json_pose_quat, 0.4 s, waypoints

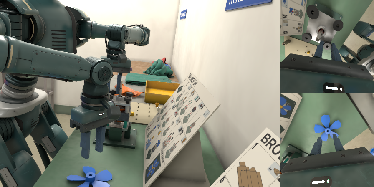R 346 -306 96, 1 1 -100, -48 -88 -1, 36. L 312 9 174, 0 0 -100, -96 -28 0, 25. Base. Camera 521 -864 421, -12 96 -27, 98 15 11
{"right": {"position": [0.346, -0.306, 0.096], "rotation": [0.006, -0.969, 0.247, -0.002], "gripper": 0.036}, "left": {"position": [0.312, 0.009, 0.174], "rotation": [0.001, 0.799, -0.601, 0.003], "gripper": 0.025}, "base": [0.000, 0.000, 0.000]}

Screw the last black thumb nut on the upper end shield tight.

{"right": {"position": [0.345, -0.305, 0.097]}, "left": {"rotation": [0.001, 0.716, -0.698, 0.002], "gripper": 0.000}}
